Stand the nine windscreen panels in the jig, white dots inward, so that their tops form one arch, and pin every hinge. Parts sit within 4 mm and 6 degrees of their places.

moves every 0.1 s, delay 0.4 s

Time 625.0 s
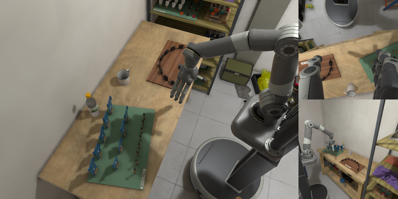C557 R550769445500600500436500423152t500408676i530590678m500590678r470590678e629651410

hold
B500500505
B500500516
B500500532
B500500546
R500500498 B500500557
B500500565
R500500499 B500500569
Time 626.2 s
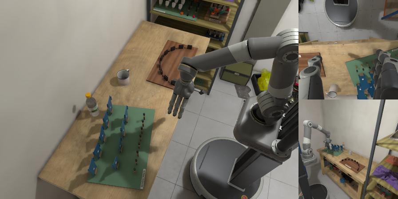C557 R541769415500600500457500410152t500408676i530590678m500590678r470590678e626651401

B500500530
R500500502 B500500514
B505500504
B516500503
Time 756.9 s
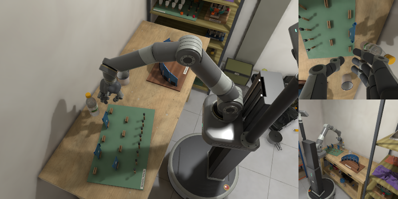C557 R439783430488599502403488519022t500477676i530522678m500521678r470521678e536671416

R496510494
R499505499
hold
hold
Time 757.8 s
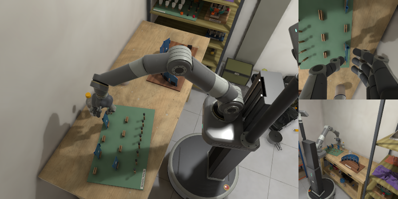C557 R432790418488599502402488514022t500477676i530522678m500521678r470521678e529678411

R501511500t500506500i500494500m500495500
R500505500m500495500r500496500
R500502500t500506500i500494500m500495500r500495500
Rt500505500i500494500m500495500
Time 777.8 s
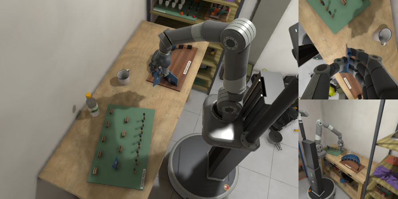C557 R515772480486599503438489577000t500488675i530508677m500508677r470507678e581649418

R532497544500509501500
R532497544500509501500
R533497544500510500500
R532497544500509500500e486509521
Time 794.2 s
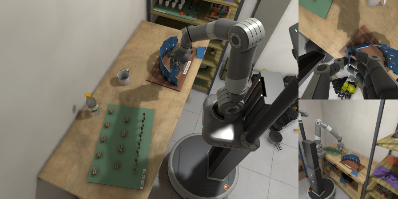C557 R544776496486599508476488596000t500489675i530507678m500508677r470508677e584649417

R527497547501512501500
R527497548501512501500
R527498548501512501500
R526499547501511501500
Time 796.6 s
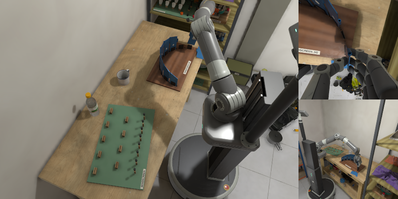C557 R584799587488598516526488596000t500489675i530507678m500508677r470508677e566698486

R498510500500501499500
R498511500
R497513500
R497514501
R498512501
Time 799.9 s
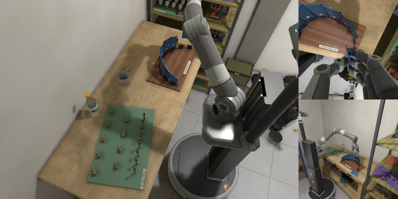C557 R561765563500599514508486599000t500489675i530507678m500508677r470508677e552674455

R468508457499486499500
R469508457499486500500
R469508456499486500500
R469507456500486500500
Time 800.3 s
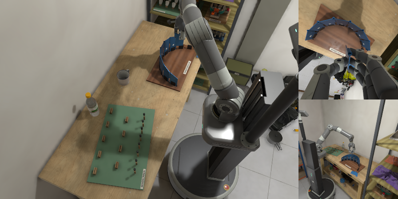C557 R547766544498599514488486598000t500489675i530507678m500508677r470508677e551666438

R468508457500486500500
R469508457499486500500
R469507457499486500500
R468507457500486500500e505495481
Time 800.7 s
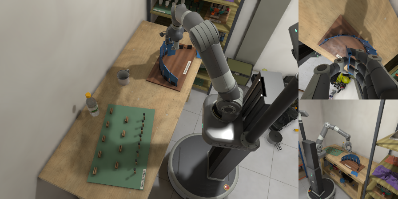C557 R533769524495599513466486593000t500489675i530507678m500508677r470508677e556660426

R469508456500486500500
R469508456499487500500
R469507458499487500500
R469507458499486500500
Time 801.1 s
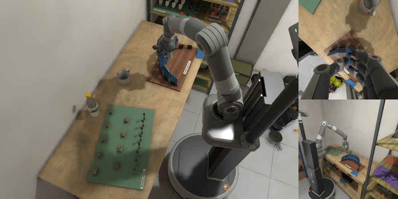C557 R519773505493599512447486584000t500489675i530507678m500508677r470508677e559656417

R468508457500486500500
R469508456500486500500
R469508456500486500500
R469507457500486500500
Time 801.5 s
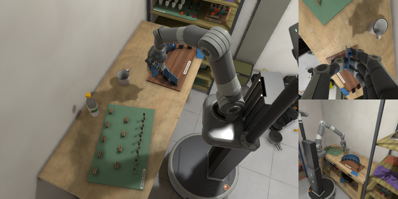C557 R505776485491599510430487571000t500489675i530507678m500508677r470508677e561655411

R469507457499486501500
R469508458499486501500t500513494m500494497r500491496e489506487
R469510458500487500500e486508485
R469513457500487500500e485509487
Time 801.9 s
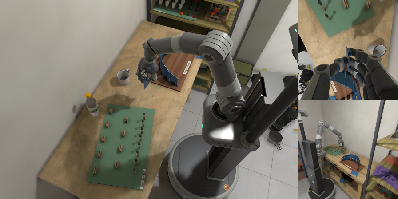C557 R491780466490599508417487554000t500489675i530507678m500508677r470508677e559656405

R470516459500487501500
R472521462500489501500
R475525466499491501500
R481528475499494501500
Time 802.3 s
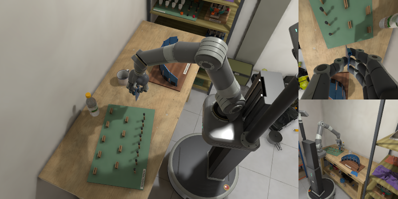C557 R476784446488599506407487535000t500489675i530507678m500509677r470508677e553660399

R489527485500497500500
R495520493500498501500
R498513496
R500508499
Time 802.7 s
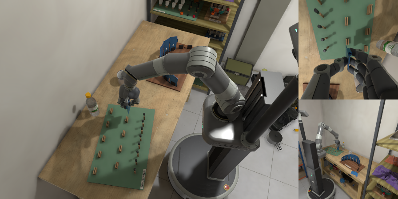C557 R464794430487599503403487520000t500489675i530507678m500509677r470508677e543666395

R500506501
R500504501
R500502500
hold
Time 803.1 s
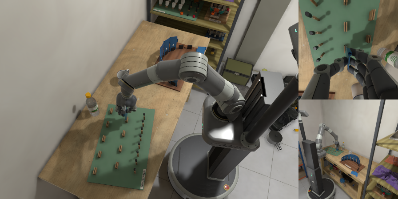C557 R462803426487599503402486517000t500489675i530507678m500509677r470508677e539669394

hold
R500501500
R500503500
R501503500
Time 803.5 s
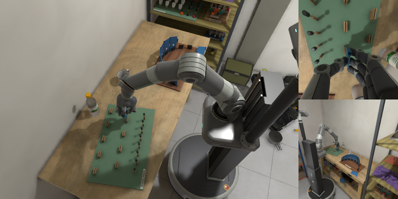C557 R462804427486599503402486517000t500489675i530507678m500509677r470508677e539670395

R500502500
R500501500
R500502501
R500503501
R500503500
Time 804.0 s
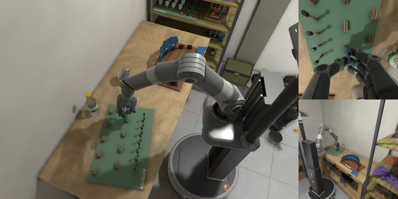C557 R462805426487599503402486517000t500489675i530507678m500509677r470508677e538670395

hold
hold
hold
R500504500
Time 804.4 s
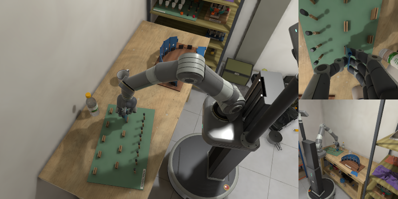C557 R462806427486599503402486517000t500489675i530507678m500509677r470508677e537671395

R500509500
R500510500
R500509500
R500507500
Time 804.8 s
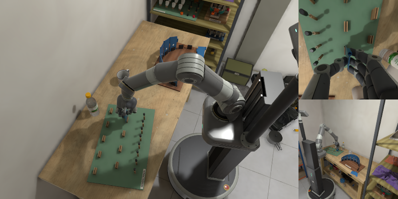C557 R462807427486599503403486517000t500489675i530507678m500509677r470508677e537671395

R500504501
R500502501
hold
hold
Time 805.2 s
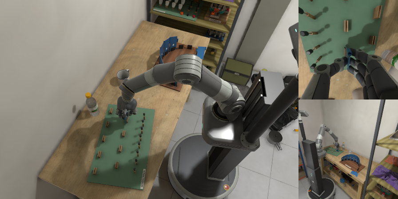C557 R462811426487599503402486517000t500489675i530507678m500509677r470508677e535673395

Ri500490495m500494498
Rt500510496i500493497m500496499r500493497
Rt500503499i500497499m500499500r500498499
R500499500t500499500i500501500m500501500r500501500
Rt500498500i500502500m500502500r500502500
Rt500497500i500504500m500503500r500503500
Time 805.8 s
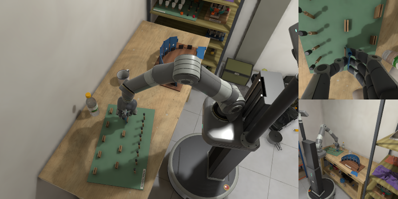C557 R462812427486599503402486517000t500489675i530507678m500509677r470508677e534673395

Rt500496500i500504500m500504500r500504500
Rt500488500i500513500m500510500r500511500
Rt500491500m500510500
hold
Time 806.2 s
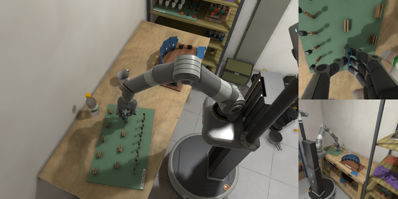C557 R462812427486599503402486517001t500486675i530509678m500511677r470511678e535673395

Rt500497500
Rr500502500
hold
hold
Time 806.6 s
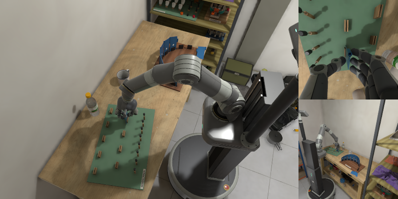C557 R462812427486599503402486517018t500478675i530520678m500519677r470520678e535673395

hold
R500499500
R500497500
R500495500
R500488500
R501481501
R503473505
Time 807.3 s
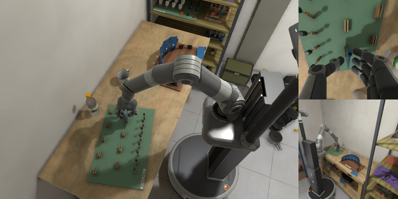C557 R462812427486599503402486517023t500476675i530522678m500522677r470523678e535673395

R505470509
R504480507e510493498
Re502500496
hold
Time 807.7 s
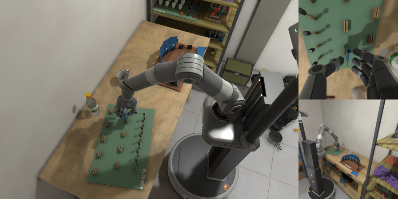C557 R462805427486599503403486517023t500476675i530522678m500522677r470523678e539669395

hold
Rt500499501i500501500m500501501r500501501
R500500501t500490504i500514504m500510504r500515504
Rt500468508i500547505m500532507r500550504
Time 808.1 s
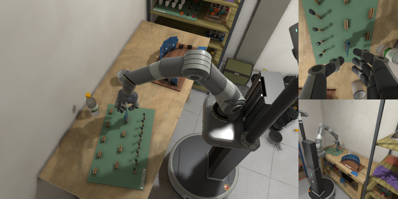C557 R464798429486599503403486517023t500476675i530522678m500522677r470523678e542667395

Rt500446504i500578494m500551503r500581491
Rt500442497i500584478m500556497r500584477
Rt500456494i500560474m500542494
hold
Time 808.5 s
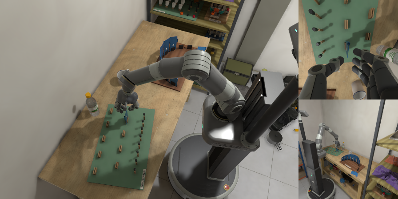C557 R464798429486599503402486517032t500472677i530529680m500527680r470530680e542667395

Rt500487496i500513490r500511491
Rt500495498
R501499500t500503499m500496500
R505499503t500512499m500488499
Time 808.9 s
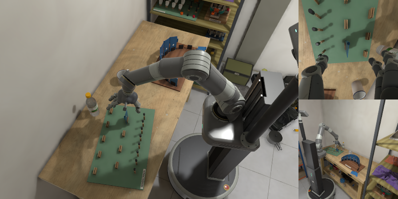C557 R463798430486599503402486517148t500414679i530616664m500586680r470617663e542667395

R510498508t500511499
R519496517t500509499m500491499
R528494525501501500500t500508499m500489499
R535493530t500507500m500488500
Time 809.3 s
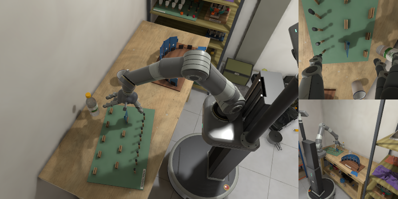C557 R464798430486599503402486517152t500410677i530625657m500588679r470624657e543667395

R540493533t500507500m500488500
R541494536500500501500t500507499m500487500
R541496536t500507499m500488500
R541497536501501500500t500507499m500488500
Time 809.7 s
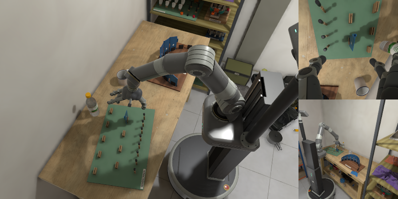C557 R474796438486599504403486518127t500422676i530625657m500573678r470624657e550661400

R541498536501501500500t500508500m500488500
R541499536501501501500t500509500m500488497
R541500536t500510500m500488492
R540501536501501500500t500510500
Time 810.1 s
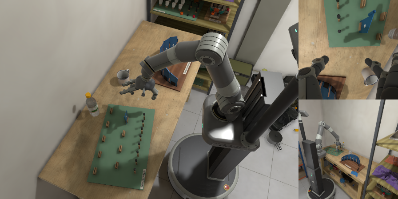C557 R492794454484599504403484518105t500430676i530625657m500558678r470624657e560656409

R540502536502501500500t500510500m500495492
R540503536502501501500t500510500m500498496
R541503536t500510497
R541502537501501501500t500512490
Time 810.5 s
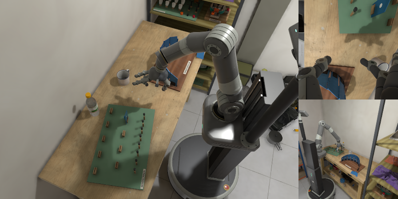C557 R510793470483598505403482519080t500439676i530625657m500543673r470624657e568653417

R541502536t500504498m500497499r500500501
R541503536501501501500t500505502i500495504m500490498r500496504e501503517
R540503536502501501500t500502497i500501500m500501500r500501500
R540502537t500505497i500499501m500496499r500499501
